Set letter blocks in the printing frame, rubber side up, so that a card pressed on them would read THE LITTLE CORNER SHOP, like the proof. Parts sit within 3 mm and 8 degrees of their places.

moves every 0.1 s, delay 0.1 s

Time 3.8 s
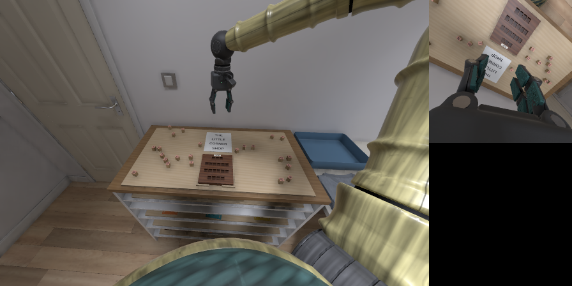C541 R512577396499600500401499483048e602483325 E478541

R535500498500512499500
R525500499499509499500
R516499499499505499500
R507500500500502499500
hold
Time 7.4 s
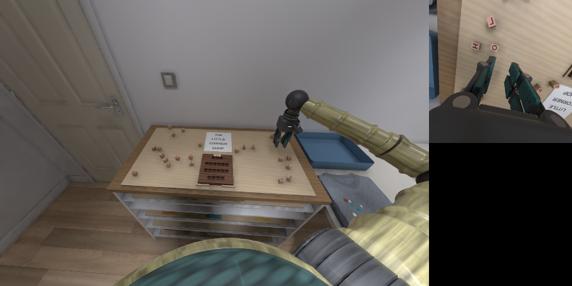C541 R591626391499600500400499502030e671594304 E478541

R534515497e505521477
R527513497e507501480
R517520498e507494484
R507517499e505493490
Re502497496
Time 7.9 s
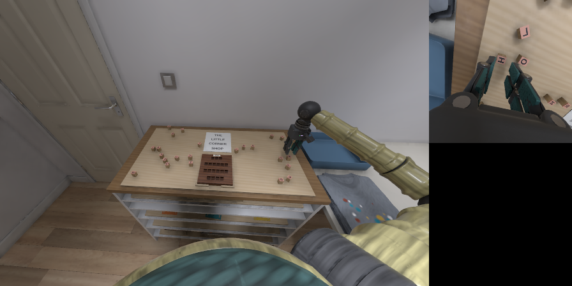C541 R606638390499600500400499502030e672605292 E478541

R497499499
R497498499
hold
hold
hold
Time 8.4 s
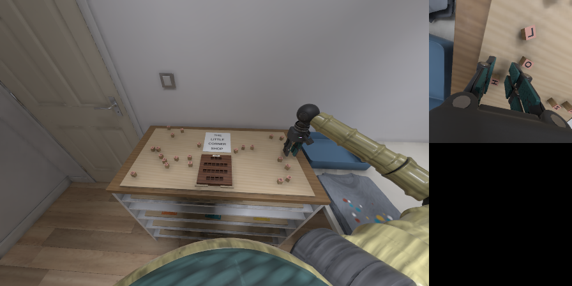C542 R606640389500600500400500502030e672604291 E478541

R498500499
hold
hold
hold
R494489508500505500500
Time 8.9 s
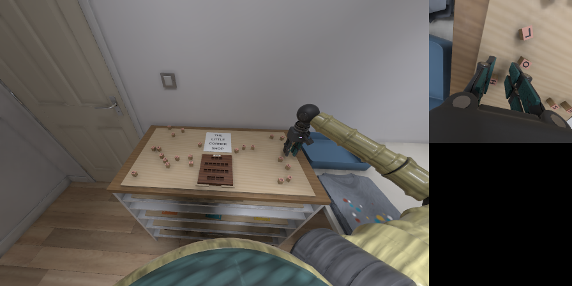C541 R607640390500600500400500502030e674604292 E478541

R486477516500511500500
R478473523500517500500
R472476527500522500500
R468472529500524499500
R468468529500524499500
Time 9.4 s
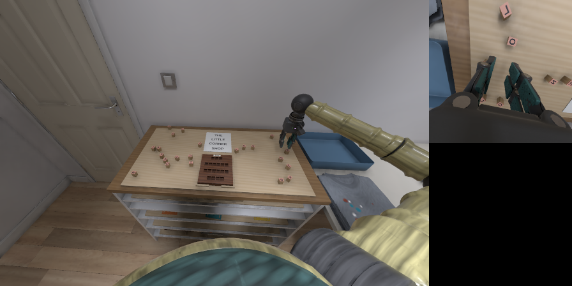C541 R598630399500600500403500525030e671587304 E478541

R470469525501521500500
R475474520501517500500
R482482514500513500500
R488489509500508500500
R495495505
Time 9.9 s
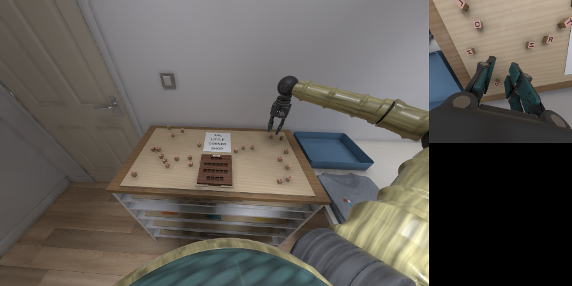C542 R584616411501600499418501558030e661561319 E478541

R500499502501501501500
hold
R503501500
hold
Re499492499
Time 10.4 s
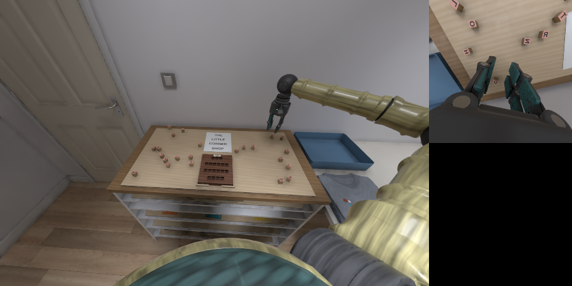C541 R584615413500600500420500560030e661560320 E478541

Re498486499
R496498499e498484498
Re497482498
Re497481497
Re496478497
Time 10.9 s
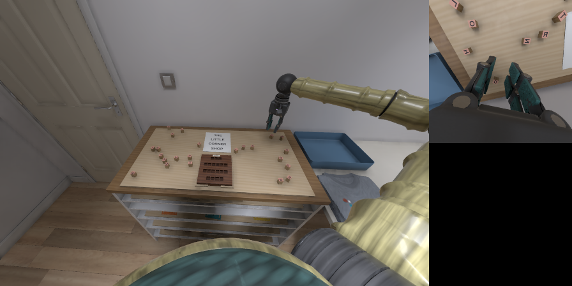C542 R582615412500600500420500560030e658552319 E478541

R499500499e494475497
Re492472497
Re490469497
Re488467498
Re485465499
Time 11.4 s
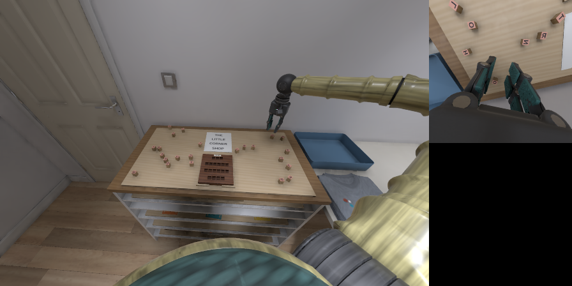C541 R584615413500600500420500560030e657537319 E478541

Re482463499
Re479462499
Re477463500
Re476464500
Re474466501
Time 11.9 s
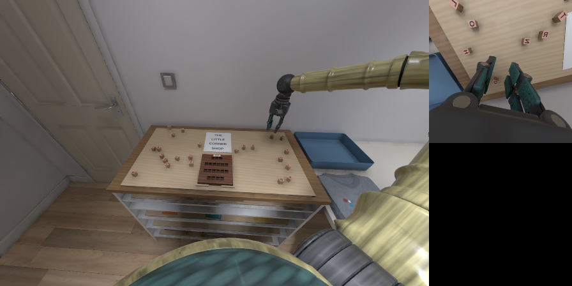C541 R584615412500600500420500560030e645517318 E478541

Re473467501
Re472469502
Re470470502
Re469472502
Re468474503
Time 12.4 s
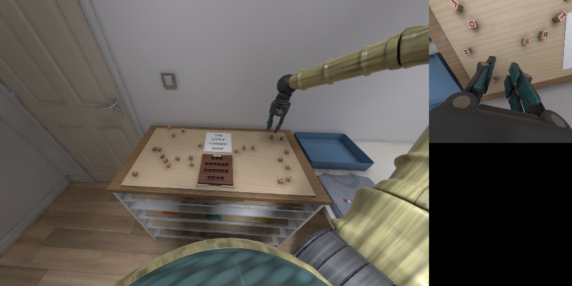C541 R584615413500600500420500560030e631500318 E478541

Re467475504
Re467477504
Re468480504
R500499499e468482504
Re467483504
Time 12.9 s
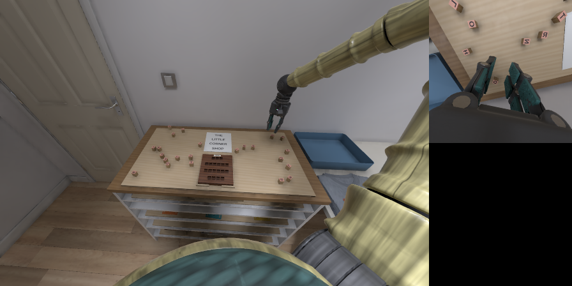C541 R584615413500600500420500560030e614487320 E478541

Re467485505
Re467487505
Re468489505
Re468490505
Re468491506
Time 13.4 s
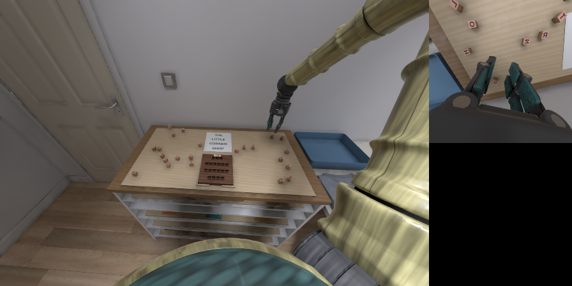C541 R585615412500600500420500560030e597479322 E478541

Re469492506
Re477495504
hold
hold
R500499500
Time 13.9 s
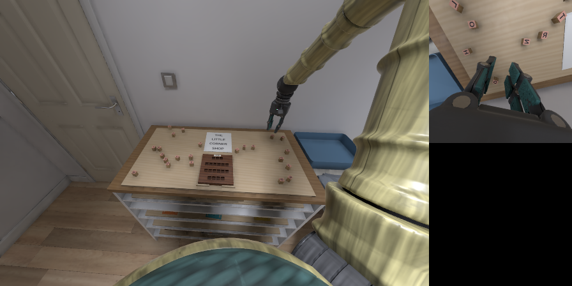C541 R585615412500600500420500560030e584476325 E478541

hold
hold
R507507497500495500500
R516516493500489500500
R526525490500484500500
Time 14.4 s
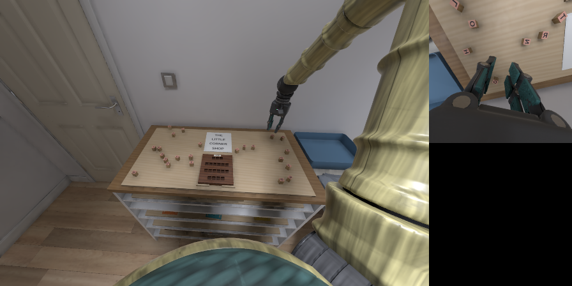C541 R586616412500600500418500558030e586476325 E478541

R531530488500480500500
R532533486500478500500
R532531486500477500500
R528519488500480500500
R523510490500484500500
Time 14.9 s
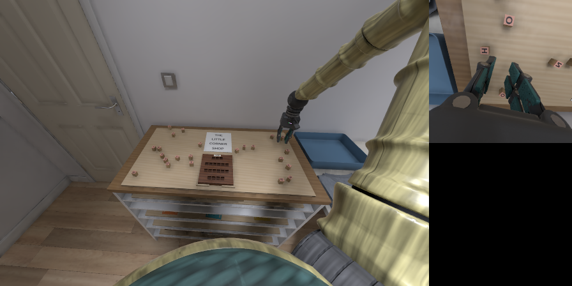C541 R601632406500600500403500525030e604485326 E478541

R516512492501489500500
R510520495501492500500e515513504
R504516498e508510506
Re501503503
R499499499
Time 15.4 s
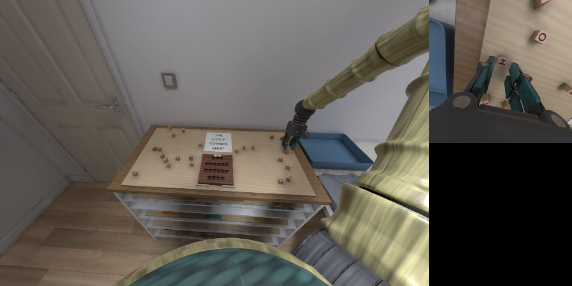C541 R610640403499600500400499505030e614491325 E478541

hold
hold
hold
hold
R501500501
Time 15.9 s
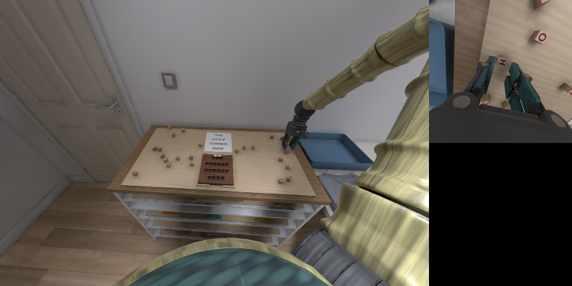C541 R610640403500600500400500505030e614491326 E478541

R500499500
hold
hold
hold
R499506499
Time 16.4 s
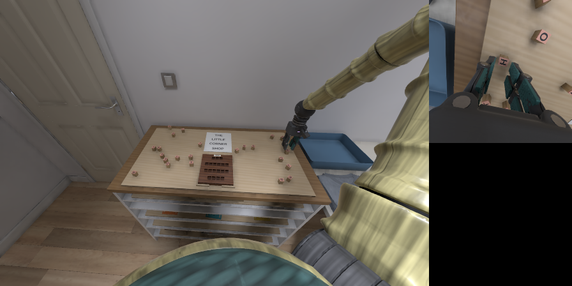C541 R610640403500600500400500506030e614491326 E478541

R499512499500499499500
R499511499
R499506499499499500470
R499502499
R500500499500500500500
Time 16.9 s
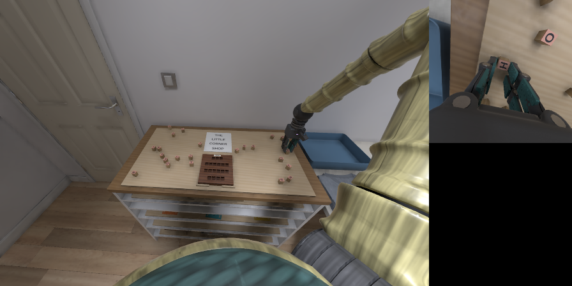C541 R610644403500600499400500504019e613493328 E478541

hold
R499498500
R497486500500501500500
R493473499500503500500e496485485
R482465496500508500500
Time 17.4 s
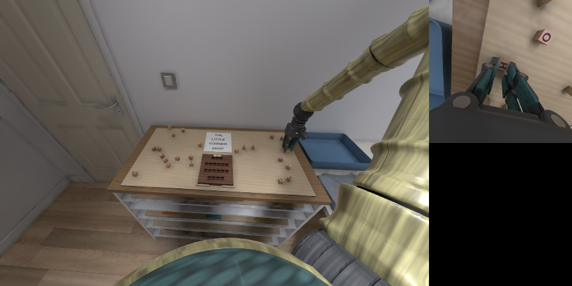C541 R609641403500600500400500506019e612492327 E478541

R469467493500514500500
R454479492500520499500
R442492490500525500500
R439499489500527500500e443484510
R440500489500528500500e443486508
